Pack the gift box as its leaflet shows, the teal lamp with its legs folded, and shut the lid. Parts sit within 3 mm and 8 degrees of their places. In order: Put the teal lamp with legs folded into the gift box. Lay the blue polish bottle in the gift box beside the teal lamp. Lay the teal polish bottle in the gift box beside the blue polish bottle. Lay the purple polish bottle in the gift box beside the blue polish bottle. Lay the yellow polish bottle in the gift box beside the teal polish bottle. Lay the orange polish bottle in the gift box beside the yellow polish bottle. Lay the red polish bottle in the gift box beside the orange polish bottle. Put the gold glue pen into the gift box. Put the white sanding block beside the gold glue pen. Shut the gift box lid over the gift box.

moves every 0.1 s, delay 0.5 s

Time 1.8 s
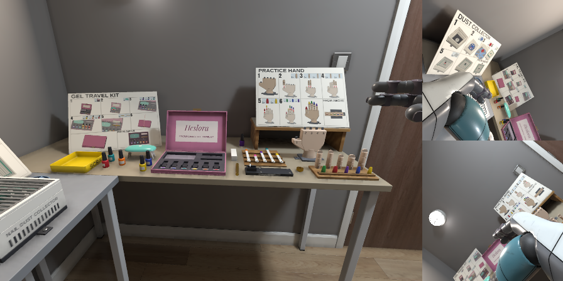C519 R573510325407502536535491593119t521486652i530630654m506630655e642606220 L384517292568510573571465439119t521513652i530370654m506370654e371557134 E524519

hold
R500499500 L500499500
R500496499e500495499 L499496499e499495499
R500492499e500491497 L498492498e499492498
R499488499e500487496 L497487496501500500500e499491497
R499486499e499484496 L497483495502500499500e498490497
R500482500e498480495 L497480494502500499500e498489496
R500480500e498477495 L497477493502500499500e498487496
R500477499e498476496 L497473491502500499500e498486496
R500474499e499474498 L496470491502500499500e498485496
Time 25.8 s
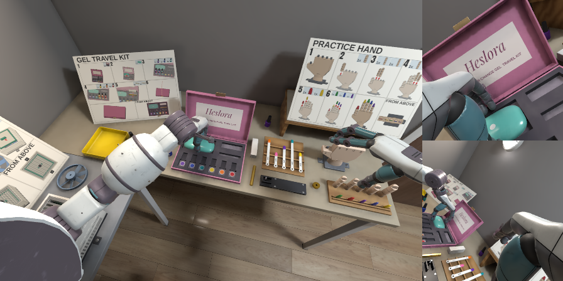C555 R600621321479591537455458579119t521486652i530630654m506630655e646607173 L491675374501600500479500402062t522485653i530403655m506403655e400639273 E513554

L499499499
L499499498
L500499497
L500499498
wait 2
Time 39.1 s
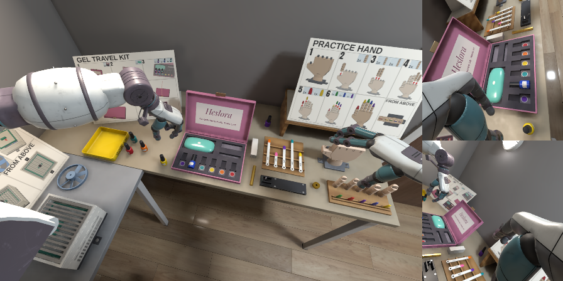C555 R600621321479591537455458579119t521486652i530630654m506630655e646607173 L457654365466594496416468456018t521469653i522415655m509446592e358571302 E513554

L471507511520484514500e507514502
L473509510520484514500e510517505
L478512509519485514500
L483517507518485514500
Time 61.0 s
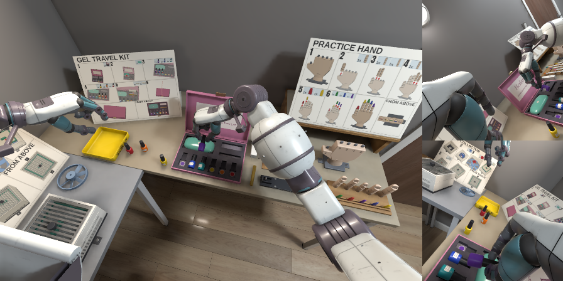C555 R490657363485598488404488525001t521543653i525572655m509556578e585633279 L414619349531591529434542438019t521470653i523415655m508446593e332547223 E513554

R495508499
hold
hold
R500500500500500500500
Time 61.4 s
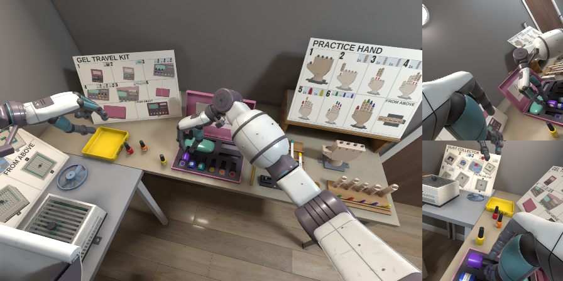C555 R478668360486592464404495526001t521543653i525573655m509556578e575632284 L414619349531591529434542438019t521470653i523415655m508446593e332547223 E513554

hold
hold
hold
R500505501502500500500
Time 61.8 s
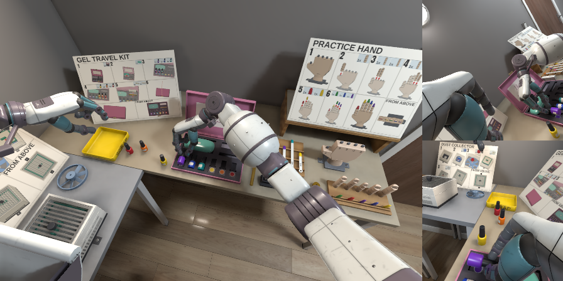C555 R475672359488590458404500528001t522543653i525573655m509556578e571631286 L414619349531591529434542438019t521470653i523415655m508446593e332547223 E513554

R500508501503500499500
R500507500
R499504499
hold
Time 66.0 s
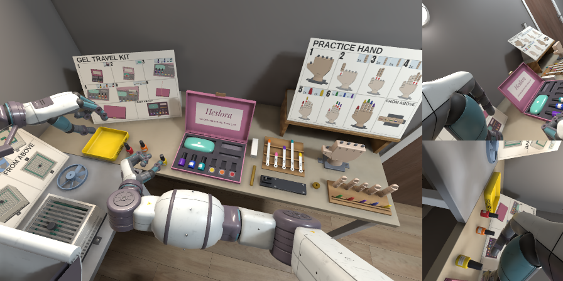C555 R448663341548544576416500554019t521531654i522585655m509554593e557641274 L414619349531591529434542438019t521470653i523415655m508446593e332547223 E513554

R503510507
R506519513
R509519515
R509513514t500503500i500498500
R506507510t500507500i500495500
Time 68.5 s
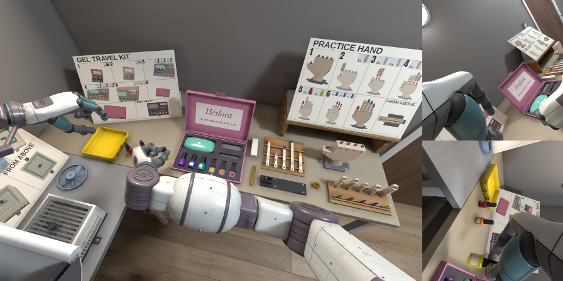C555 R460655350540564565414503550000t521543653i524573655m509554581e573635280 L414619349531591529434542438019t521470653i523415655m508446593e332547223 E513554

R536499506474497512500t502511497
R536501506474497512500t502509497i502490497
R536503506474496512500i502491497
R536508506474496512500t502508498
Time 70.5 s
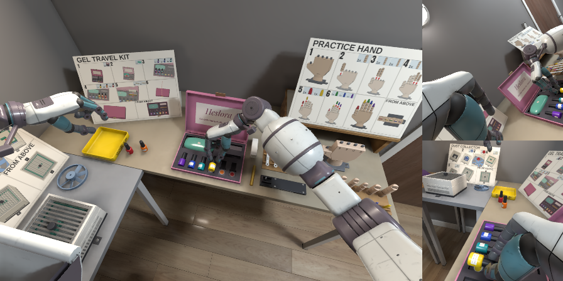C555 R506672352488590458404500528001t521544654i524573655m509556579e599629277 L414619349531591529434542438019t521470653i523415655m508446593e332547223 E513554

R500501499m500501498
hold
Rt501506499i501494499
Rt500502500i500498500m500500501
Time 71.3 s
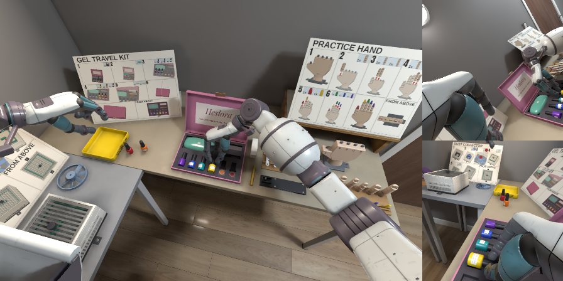C555 R506675352489590458403500525001t522543653i524573655m509556580e597629278 L414619349531591529434542438019t521470653i523415655m508446593e332547223 E513554

Rt500496500i499504500
Rt500492500i499506500m500499503
Rt500492500m500499506
Rt500493500m500501505
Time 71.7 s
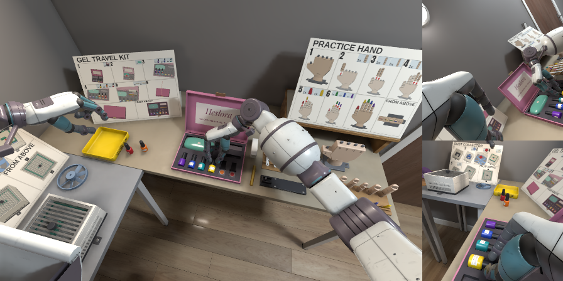C555 R506675352489590458403500525002t522543653i524574655m509556581e597629278 L414619349531591529434542438019t521470653i523415655m508446593e332547223 E513554

Rt500498500m500499507
Rt500501500
Rt500502500m499499505
Rt500502500
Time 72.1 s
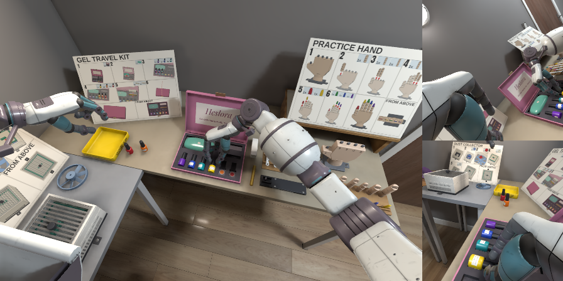C555 R506675352489590458403500525009t522538653i523578655m509555583e597629278 L414619349531591529434542438019t521470653i523415655m508446593e332547223 E513554

Rm500500502
Rm500500501
hold
hold
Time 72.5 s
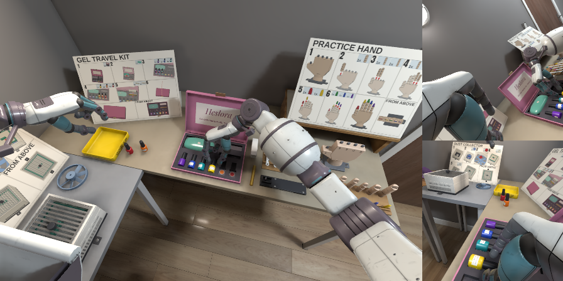C555 R506675352489590458403500525012t522534653i523580655m509554590e597629278 L414619349531591529434542438019t521470653i523415655m508446593e332547223 E513554

R496487500504499500500t500497500i500503500
R490472500508498499500t500495500i500505499
R481459500514497499500
R471457499519496499500e504493507
R460466499522495498500t500499500
R452479500524494498500
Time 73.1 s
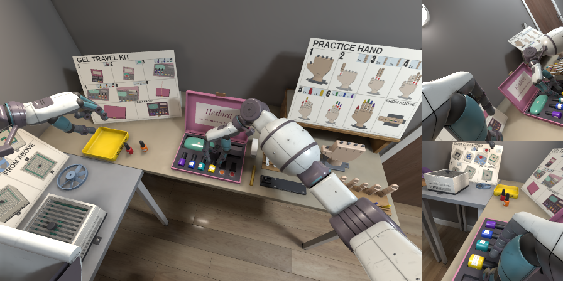C555 R505673352489591459403499525012t522535653i523581655m508554593e598629277 L414619349531591529434542438019t521470653i523415655m508446593e332547222 E513554

R448490499525494498500
R447495500526495499500
R447498500526495499500
R447500500526494499500
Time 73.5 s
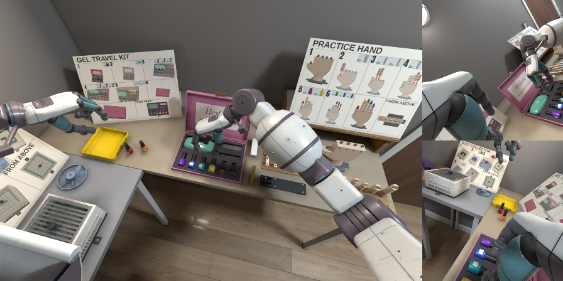C555 R496658353492598480402496520018t522531653i523585654m508554593e599627279 L414619349531591529434542438019t521470653i523415655m508446593e332547223 E513554

R447502500526494498500
R447506500526495498500
R447508500526495499500
R449509500526494499500
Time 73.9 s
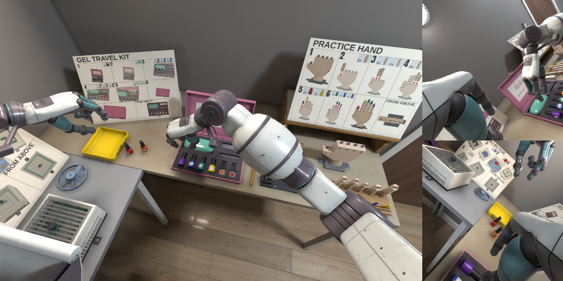C555 R474654354495599516401493510018t522531653i523585654m508554593e592628282 L414619349531591529434542438019t521470653i523415655m508446593e332547222 E513554

R456513501526494498500
R465517500525495498500
R478519499522495499500
R489518498517496499500
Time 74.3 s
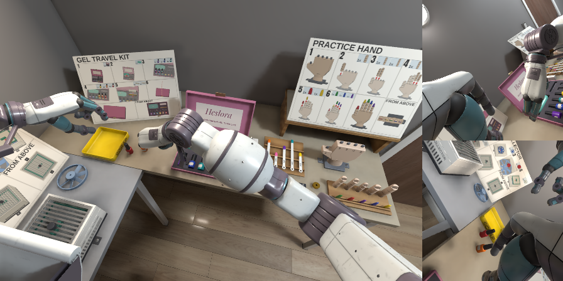C555 R451654356494586551400494499018t522531653i523585654m508554593e579633282 L414619349531591529434542438019t521470653i523415655m508446593e332547222 E513554

R498512499509498500500
R500506499503499500500
hold
hold
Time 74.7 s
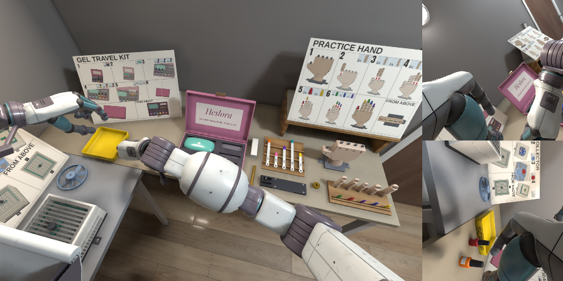C555 R433659357491563577401498490018t522531653i523585654m508554593e567638277 L414619349531591529434542438019t521470653i523415655m508446593e332547222 E513554

hold
hold
R499510508
R498519515
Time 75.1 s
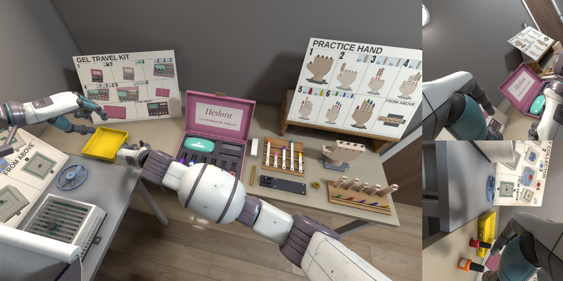C555 R431662357489553584401500487018t522531653i523585654m508554593e566642272 L414619349531591529434542438019t521470653i523415655m508446593e332547223 E513554

R497519518
R498515517t500502500
R499508511t500506500i500497501
R500503504t500509500i500493501
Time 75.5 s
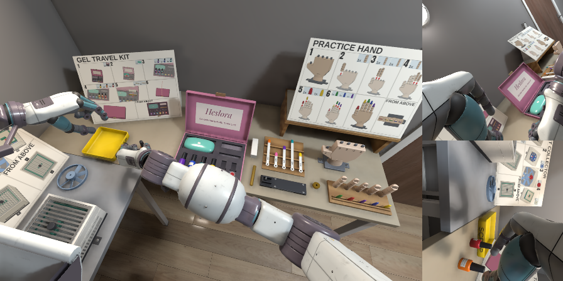C555 R431662357489553584401500487018t522531653i523585654m508554593e566642272 L414619349531591529434542438019t521470653i523415655m508446593e332547223 E513554

R500501501t500511500i501490500
R500501501t500509500
Rt500504500i501494500
R500501502i500498500
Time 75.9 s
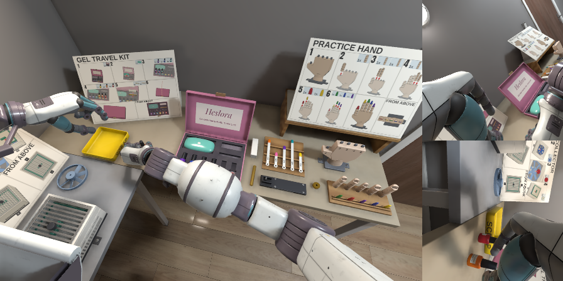C555 R430670364489553584401500487016t522533653i523585655m508554593e563640274 L414619349531591529434542438019t521470653i523415655m508446593e332547222 E513554

Rt500503499i500496499m500500499
Rt501508497i501493497m500500496
Rt501511496i501490496
R500500500m500500496
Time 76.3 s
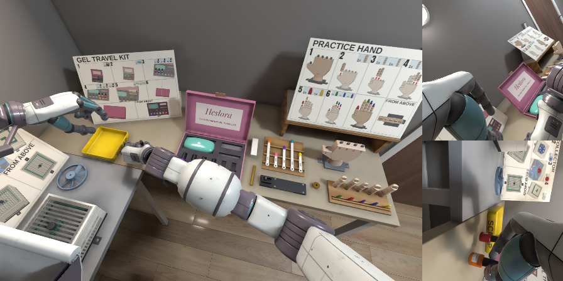C555 R430671365489553584401500487002t522543653i524576655m508554593e563640275 L414619349531591529434542438019t521470653i523415655m508446593e332547223 E513554

R500497500t501510497i502490497m500500496
R502484499497501500500m500500496
R507469499493502501500m500500496
R518457499485503502500m500500496
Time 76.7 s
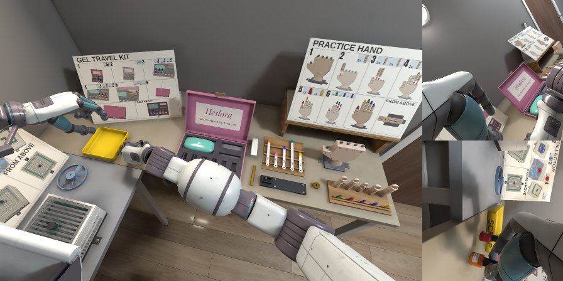C555 R430671365489553584401500487000t522544653i524574654m508554590e563640275 L414619349531591529434542438019t521470653i523415655m508446593e332547222 E513554

R532454497478505502500
R546465495473505502500i501490497m500500496
R555481492471505502500e537484509
R560490493471506502500e538488502
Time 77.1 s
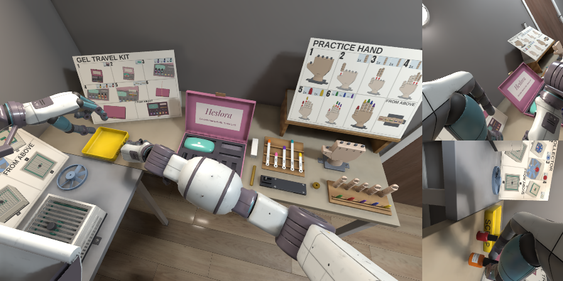C555 R431666365489556583401499488000t521544652i525574654m508554586e564639276 L414619349531591529434542438019t521470653i523415655m508446593e332547222 E513554

R560492492471506503500m500501498e538487501
R561494493471506502500
R562497494471506502500
R562501493471506502500
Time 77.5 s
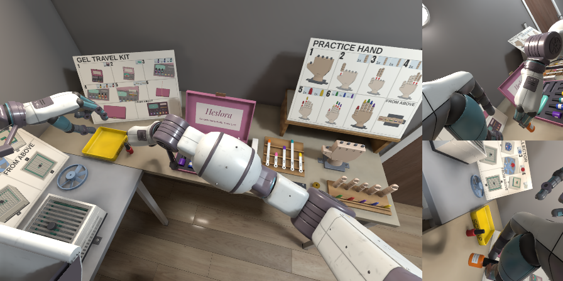C555 R450651362493582557400494496000t521544652i524574654m509555581e578630285 L414619349531591529434542438019t521470653i523415655m508446593e332547222 E513554

R562504493471506502500 L500500500
R561506493471506502500
R559510493471506502500
R551519494474505502500
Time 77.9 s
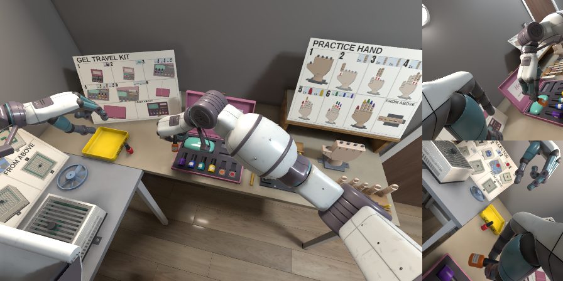C555 R472649358493596525401491507000t521544652i524574654m509556579e591626285 L414619349531591529434542438019t521470653i523415655m508446593e332547223 E513554

R541528496477504502500
R528534497482503501500
R518534499487503500500
R512532499490502500500
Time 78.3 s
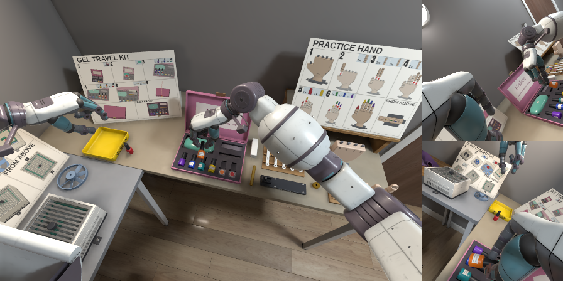C555 R501652352490597480402494520000t521544652i524574654m509556579e607622280 L414619349531591529434542438019t521470653i523415655m508446593e332547223 E513554

R508527499492502500500
R504516500496501500500
R502505500t503510497
hold
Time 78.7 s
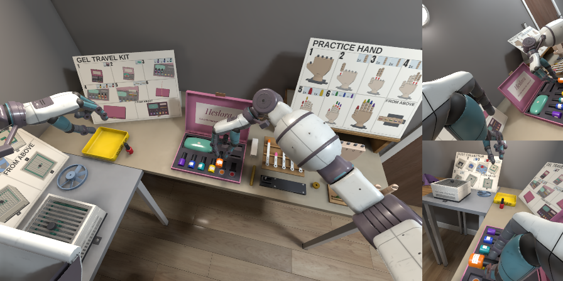C555 R513663350486589457403498526000t521544652i524574654m509556579e608623277 L414619349531591529434542438019t521470653i523415655m508446593e332547222 E513554

hold
R499505500
R498509500501501500500
R498508499
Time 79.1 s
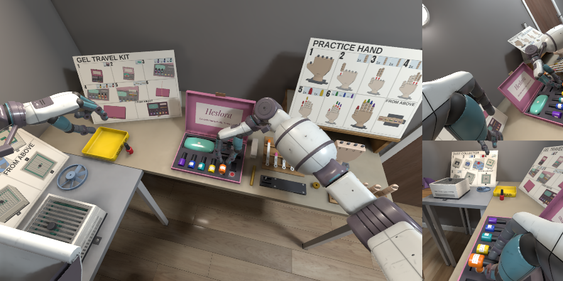C555 R516673350485585449404500528000t521544652i524574654m509556579e606625277 L414619349531591529434542438019t521470653i523415655m508446593e332547222 E513554

R500504499
hold
Rt502507498i501492498
Rt500502499i500497499
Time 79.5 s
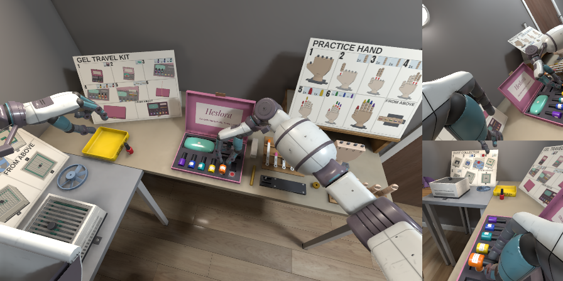C555 R516675350485585450404500528000t522544652i524574654m509556579e606626276 L414619349531591529434542438019t521470653i523415655m508446593e332547223 E513554

Rt500499500i500500499
Ri500501500
Rt500499500
Rt500498500i500501500
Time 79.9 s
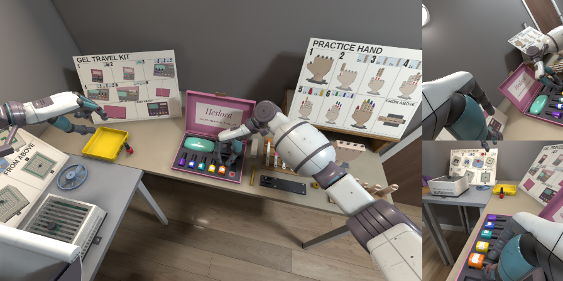C555 R516675350485585450404499529000t522544652i524574654m509556579e606626276 L414619349531591529434542438019t521470653i523415655m508446593e332547223 E513554

Rt500496500i500502499
Rt500495500
Ri500501500
hold
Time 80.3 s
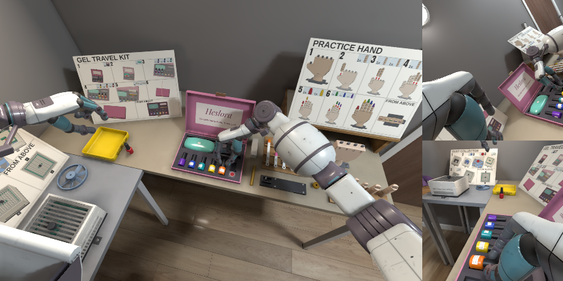C555 R516675350485585450404500529002t522543652i524576655m509556579e606626276 L414619349531591529434542438019t521470653i523415655m508446593e332547223 E513554

Rt500498501
hold
hold
hold
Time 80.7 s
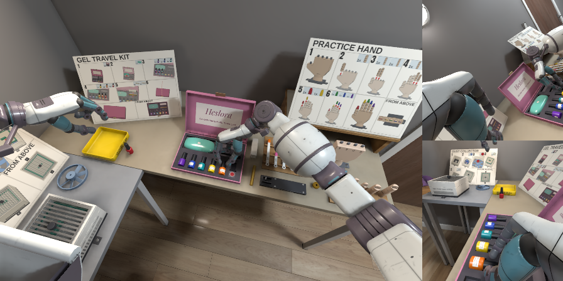C555 R516675350485585450404500529007t522539652i524578654m509556579e606626276 L414619349531591529434542438019t521470653i523415655m508446593e332547223 E513554

R496487499504498501500t499496500i499502500m500500502
R490472499508495502500t499491500i499506500m500499506
R480459501514492503500t500493500i499507500m500499505
R469456501517489504500t500496500m500499508
R457465501520487505500m500500505
R448479502521486506500m500501505
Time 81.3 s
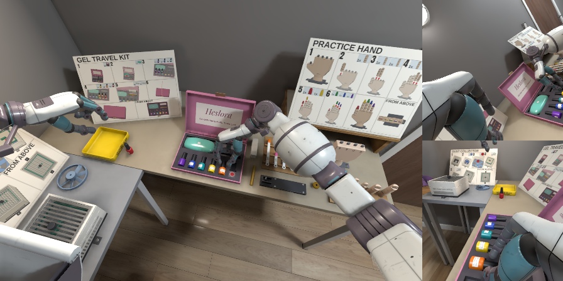C555 R515674349485586452404498527009t522537653i524578654m509556579e606626275 L414619349531591529434542438019t521470653i523415655m508446593e332547222 E513554

R443489502521486506500m500500503
R441492503522486506500m500500503
R441496503522487506500m500500503
R442497503522487507500m500500503e471505510
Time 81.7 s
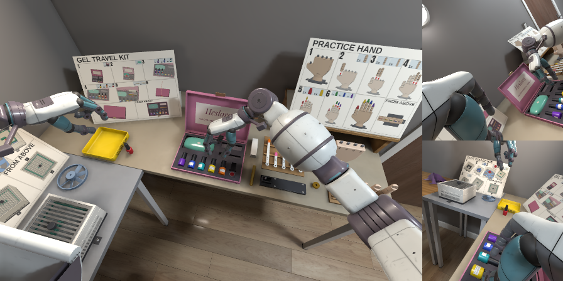C555 R505658351486594469402489514018t521531653i523584654m509554586e606624278 L414619349531591529434542438019t521470653i523415655m508446593e332547223 E513554

R442500502523486507500
R442502503523486506500
R442505503522487506500
R442506504522487506500
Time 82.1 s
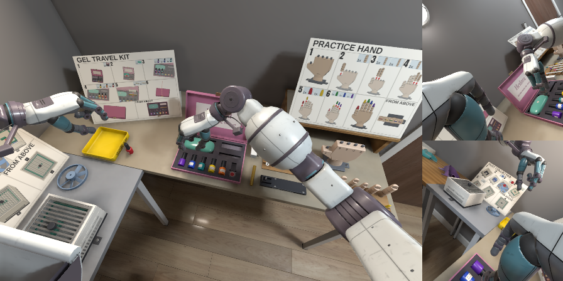C555 R477654353480598500403480485019t521531653i523585654m509554591e591627284 L414619349531591529434542438019t521470653i523415655m508446593e332547223 E513554

R442508504523487506500
R445508504523487507500
R455512502522487506500
R468515501521487506500
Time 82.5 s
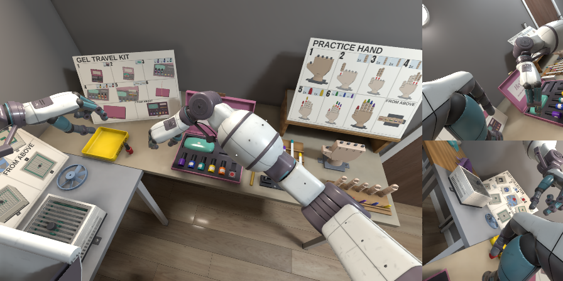C555 R452654355468591526411481458018t521531653i523585654m509554593e577629288 L414619349531591529434542438019t521470653i523415655m508446593e332547222 E513554

R482516500518489505500
R494515500514492504500
R500509500508495503500
hold
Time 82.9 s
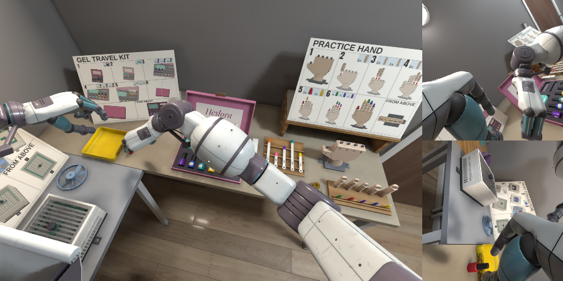C555 R428657357453575546423490437018t521531653i523585654m509554593e563630289 L414619349531591529434542438019t521470653i523415655m508446593e332547222 E513554

R500501501
hold
R499502501
R495509505
